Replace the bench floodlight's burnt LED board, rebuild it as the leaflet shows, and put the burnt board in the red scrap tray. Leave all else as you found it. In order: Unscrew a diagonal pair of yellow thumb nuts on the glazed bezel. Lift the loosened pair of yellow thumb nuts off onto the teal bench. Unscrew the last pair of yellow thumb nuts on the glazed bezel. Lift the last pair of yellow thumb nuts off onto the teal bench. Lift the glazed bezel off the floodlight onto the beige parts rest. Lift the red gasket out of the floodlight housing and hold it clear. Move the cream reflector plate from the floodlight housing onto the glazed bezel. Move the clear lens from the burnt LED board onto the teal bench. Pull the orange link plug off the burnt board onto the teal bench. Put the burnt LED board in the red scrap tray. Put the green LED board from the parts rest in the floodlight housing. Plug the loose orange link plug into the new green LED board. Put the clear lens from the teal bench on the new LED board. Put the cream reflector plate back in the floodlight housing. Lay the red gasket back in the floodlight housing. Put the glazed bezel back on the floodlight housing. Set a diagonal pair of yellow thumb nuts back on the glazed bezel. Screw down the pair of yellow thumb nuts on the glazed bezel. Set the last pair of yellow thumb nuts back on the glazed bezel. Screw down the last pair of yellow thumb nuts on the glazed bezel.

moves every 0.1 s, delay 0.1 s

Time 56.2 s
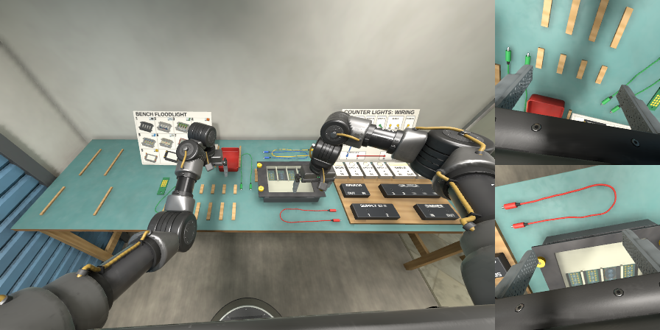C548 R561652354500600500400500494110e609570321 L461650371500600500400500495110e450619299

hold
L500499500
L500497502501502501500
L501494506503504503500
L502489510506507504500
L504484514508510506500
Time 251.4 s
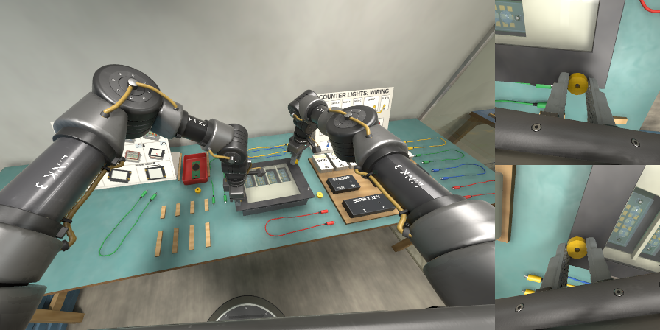C548 R553651393499600500420500440023e560565333 L490651341500600500495500400023e444542326

R501500499500557500500e501500500 L500500500500557500500e501498499
R501500499500558500500e501500500 L500500500500557500500
R501500499499545500515e499499500 L500499500500545500515
R501500499499521500508 L500499500500521500508
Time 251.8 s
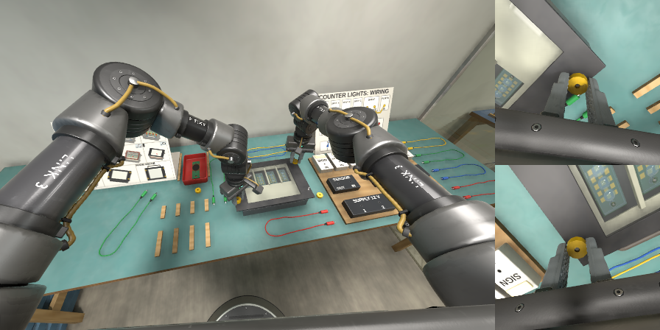C548 R554651393500600501405500530023e559565333 L490651341500600500416500446023e446540325

hold
R500500499
L500500499500500500500
hold
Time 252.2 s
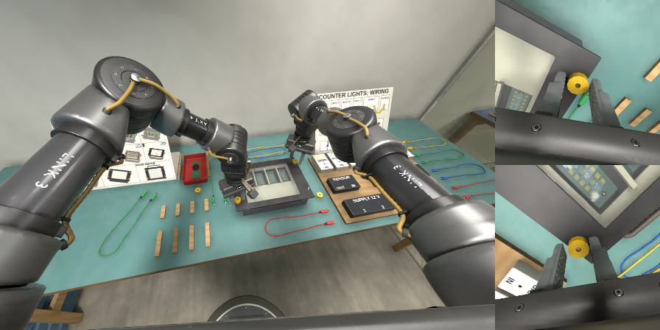C548 R554651393500600500408500540031e559565333 L490651341500600500411500454031e446539325

hold
hold
R500500500500476500500 L501500500500476500500
R500500500500452500500 L501500500500452500500
R500500500500444500500 L499500500500444500500
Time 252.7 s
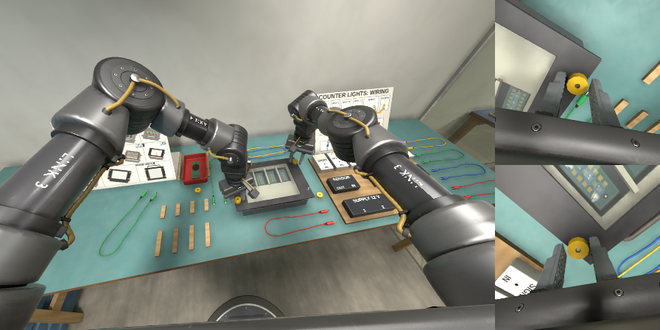C548 R554651393500600500401500517031e562563333 L490651341500600500424500435031e445542326

R499500500500443500500 L499500500500443500500
R499499500500444500500 L500500500500443500500
R500499500500443500500e503495500 L500500500500443500500
R501500500500443500500e501501500 L500500499500443500500
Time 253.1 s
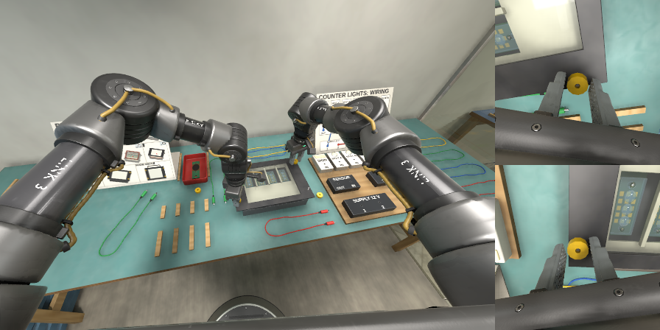C548 R554651393500600500423500436031e564559334 L490651341500600500500500400031e440549327

R501500500500443500500e500502500 L500500500500443500500
R500499500500443500500e499501499 L500500500500443500500
R499500499500444500500e500500500 L500500500500443501500
R499500499500443500500e500500500 L500500499500442501500
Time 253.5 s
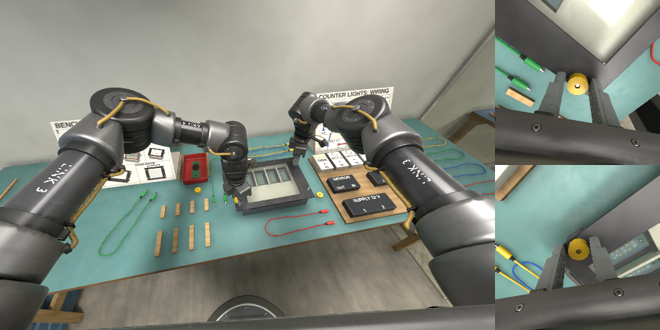C548 R554651393500600500497500400031e564560334 L490651341500600500575500434031e438555327

R501500500500442500500e500500500 L500500499500442500500e498504500
R500500500500442500500e500500500 L500500500500443500500e499500500
R500500500500443500500e500500500 L500500500500444500500e502498499
R500499500500443500500e499501500 L500500500500444500500
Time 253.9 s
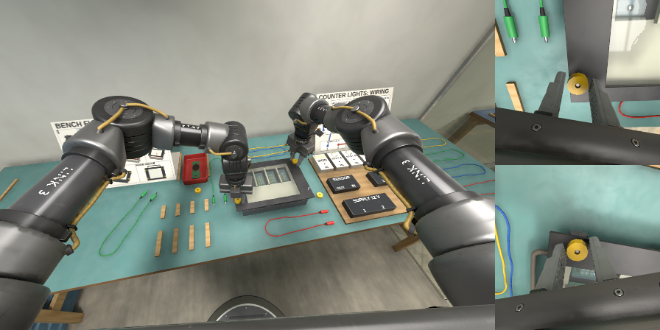C548 R553651392500600500574500433031e564559334 L490651341500600500599500515031e437556327

R500499500500443500500e499501500 L500499500500442500500e500500500
R500500500500443500500e500499500 L500500500500442500500e500501500
R500500500500442500500e501499500 L500500500500443500500e502499499
R500500500500442500500e501499499 L500500500500442500500e502499499
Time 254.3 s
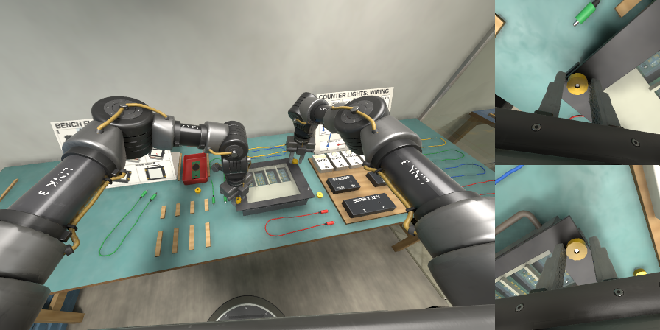C548 R554651393500600500599500513031e564560334 L490651341500600500553500585031e437557327

R500500500500444500500e500500500 L500500499500443500500e501499500
R500499500500443500500e500500500 L500499499500443500500e500500500
R500500500500442500500e500501500 L500500500500443500500e500501500
R500500500500443500500e500501500 L500500500500443500500
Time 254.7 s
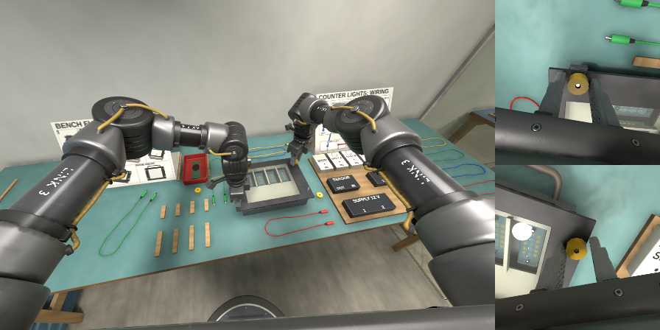C548 R553651393500600500564500577031e564559334 L490651341500600500481500598031e437557327

R500500500500443500500 L500500500500442500500e500502500
R500500499500443500500 L500500500500443500500
R500499499500447500489e503490500 L500499499500447500489e497507501
R500499499500467500500 L500500499500467500500
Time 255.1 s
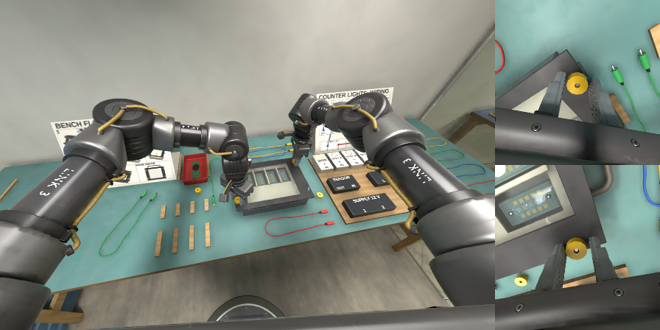C548 R554651393500600500483500599031e565557334 L490651341500600501413500550031e437558327

R500500500500488500500 L500500500500488500500
hold
hold
hold
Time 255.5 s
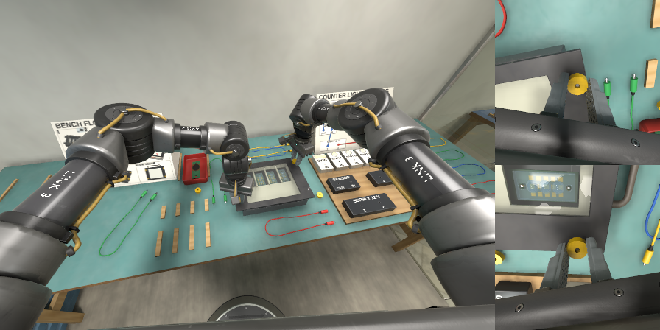C548 R554651393500600500455500589024e566556334 L490651341500600500402500522024e436560327

R500500500500504500496 L500500500500505499496
R500500500500524500500 L500500500500524499500
R500500500500545500500 L500500500500545500500
R500500500500555500500 L500500500500555500500e505486501
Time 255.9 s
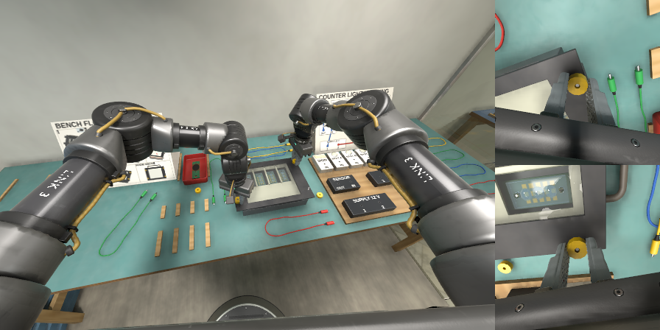C548 R554651393500600500478500597024e565557334 L490651341501600500411500545023e436559327

R500500500500558500500 L500500500500558500500
R500500501500557500500 L501500500500557500500
R500500501500557500500 L501500500500557500500e508484500
R500500501500557500500e488510498 L501500500500557500500
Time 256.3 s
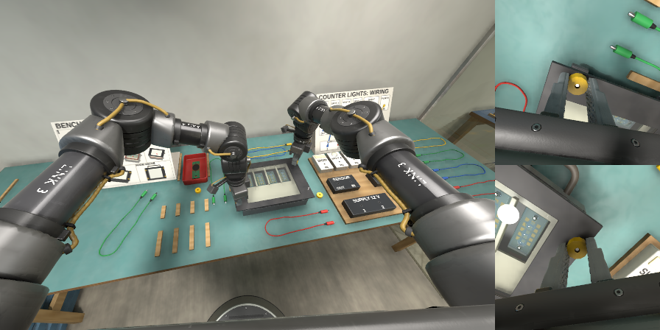C548 R554651393500600500559500581024e562562334 L490651341501600500475500597023e438553327

R500500501500557500500e495503499 L501500500501557500500
R500500501501557500500e500501500 L501500500501557500500
R501500501501557500500e500502501 L501500499500557500500
R501500501500557500500e500500500 L501500499500557500500
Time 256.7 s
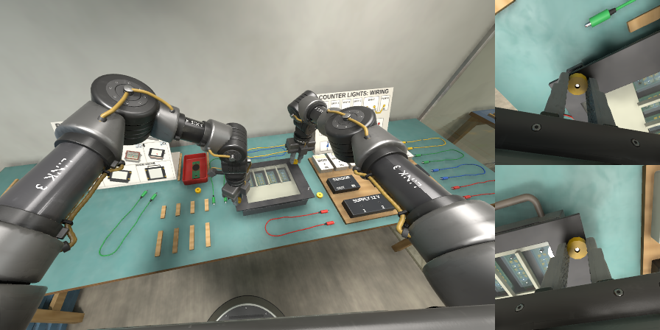C548 R553651392500600500600500497024e559565333 L490651341500600500566500576023e443545326

R501500501500557500500e500499500 L500500499500558500500e507491497
R501500501500557500500e501500500 L500500499500558500500e503496500
R501500501500556500500e501500500 L500500499500557500500e500500500
R501500501500557500500e502499500 L500500499500556500500e498503501
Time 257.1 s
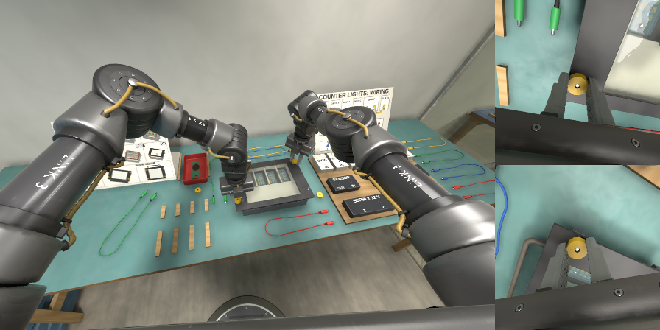C548 R553651392499600499571500430023e559565333 L490651341500600500600500510023e445542326

R502500501500557499500e501498500 L500500499500557500500
R502500501500557499500e501499499 L500500499500558500500e500500501
R502500500500557499500e500501500 L500500499500557500500e496504502
R502500500500558499500e501500500 L500500499500557500500
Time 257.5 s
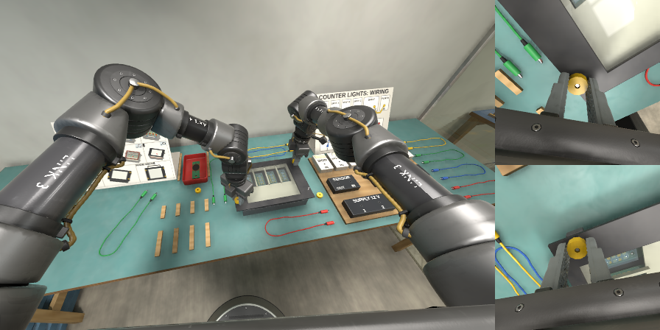C548 R553651392499600500482500402023e560565333 L490651341500600500564500423023e445543326

R502500500500557500500e501500500 L500500499500557500500e499500500
R502500500500557500500e501500500 L500500500500558500500
R501500500500557499500e498501500 L500500500500557500500e499501501
R501500500500557499500e497501500 L500500500500556500500e496504502
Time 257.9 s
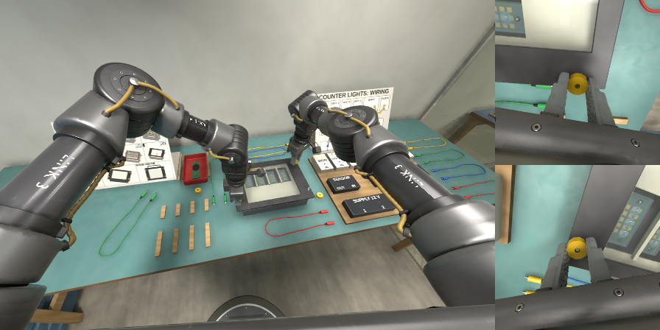C548 R553651393499600500420500440023e560565333 L490651341500600500495500400023e445542326

R501500500500558500500e499501500 L500500500500557500500
R501500499500557500500e500501500 L500500500500557500500e500500500
R501500499500553500515e495504499 L500500500500553500515
R501500499500533500508 L500500500500533500508
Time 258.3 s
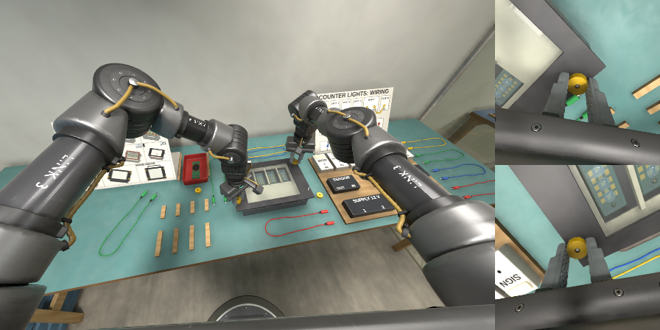C548 R553651393500600500402500521023e559565333 L490651341500600500422500438023e445542326

R500500500500511500500 L500500500500512500500
hold
R499500500500500500500
hold
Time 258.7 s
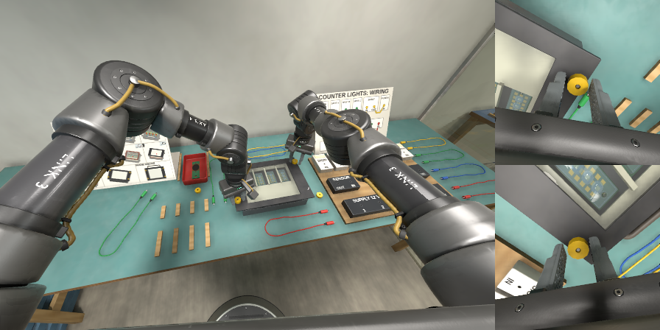C548 R554651393500600500408500540031e557567333 L490651341500600500411500455031e445541326

hold
hold
R500500500500476500500 L500500500500476500500
R500500500500452500500 L500500500500452500500
R500499500500444500500 L499500500500444500500
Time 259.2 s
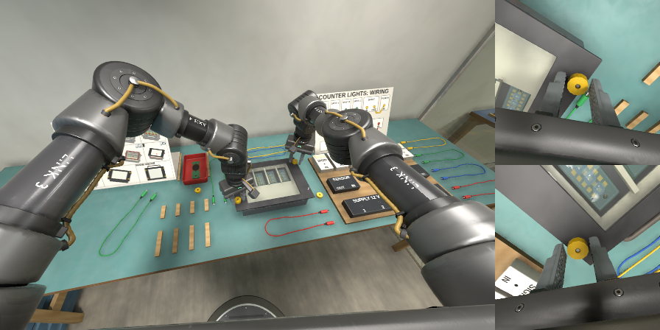C548 R554651393500600500401500517031e560565333 L490651341500600500425500434031e443543326

R500500500500443500500 L500500499500443500500
R499499500500443500500 L500500499500443500500
R500500499500443500500 L500500500500443500500
R500500500500443500500e502496500 L500500500500443500500
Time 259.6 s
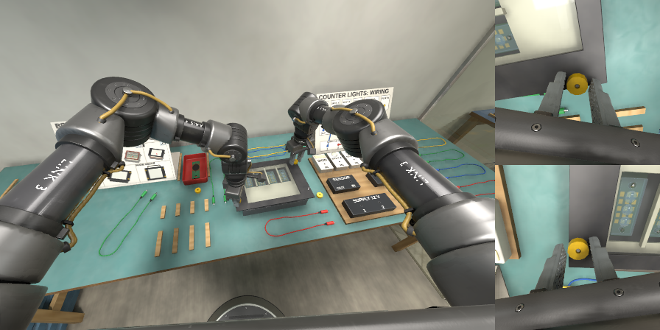C548 R553651393500600500417500445031e564561334 L490651341500600500490500401031e440549327

R500500500500443500500e499502500 L500500500500443500500
R500500500500444500500e499502500 L500500500500444500500
R500500500500443500500e500499500 L500500500500443500500
R500500500500444500500e500499500 L500500499500443500500e500504500
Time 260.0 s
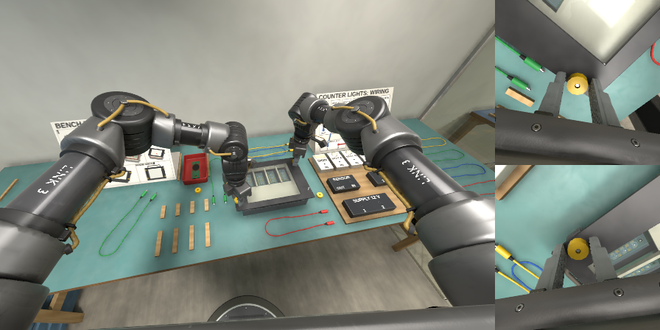C548 R554651393500600500498500400031e564560334 L490651341500600500576500435031e437557327

R500499499500443500500e500500500 L500500499500442500500
R500499500500443500500e499499500 L500500500500443500500e502499499
R500500500500443500500e500499500 L500500500499443500500e503499499
R500500500500442500500e499501501 L500500500499443500500e502499499
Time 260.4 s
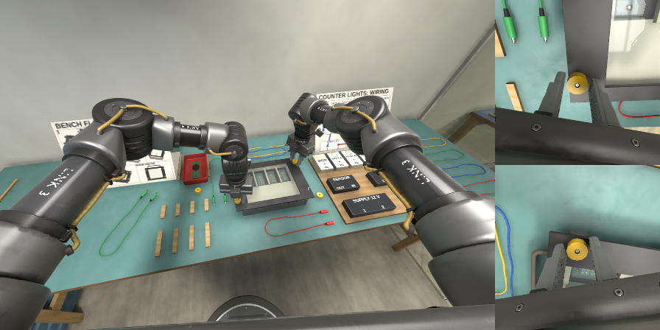C548 R554651393500600500566500425031e564560334 L490651341500600500600500504031e437557327

R500499500500442500500e499502500 L500500500500443500500e501501499
R500500500500443500500e499501501 L500500500500443500500e501500499
R500500500500443500500e501498499 L500499499500442500500e500502499
R500500500500443500500e501498500 L499499500500443500500e500501499
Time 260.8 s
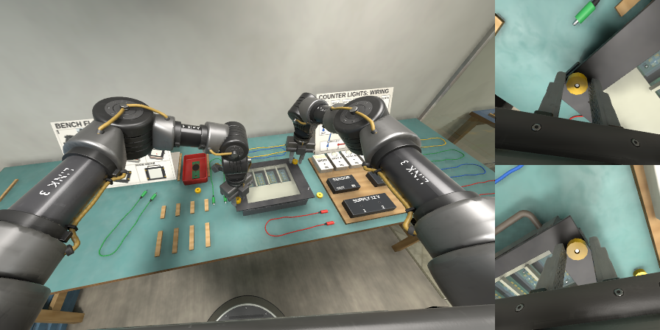C548 R554651393500600500600500502031e564560334 L490651341500600500562500578031e437557327

R500499500500442500500e501499500 L500500500500443500500e501502499
R500500500500443500500e500501501 L500500500500443500500e501500499
R500500500500443500500e500502500 L500500499500442500500
R500500500500443500500e501501500 L500500499500443500500e501501499
